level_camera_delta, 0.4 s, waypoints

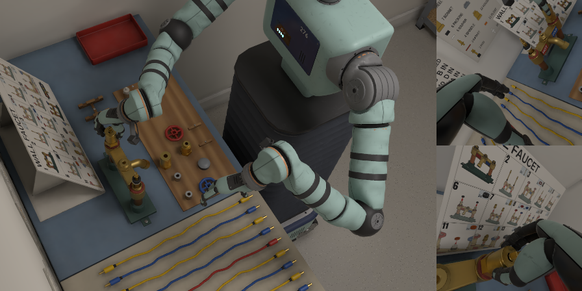R -164 1279 782, 1 100 0, -95 1 32, 28, tips 11 20 105, 21 60 105, 5 60 106. L 129 1213 581, 0 100 0, 98 0 17, 81, tips 13 10 103, 18 -89 104, 3 -90 105. Base. Camera 1458, 8 86 51, 100 -9 0

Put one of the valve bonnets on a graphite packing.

R500499502500419500507t500496499i500504500m500502499 L500499502500501500500 B500500500
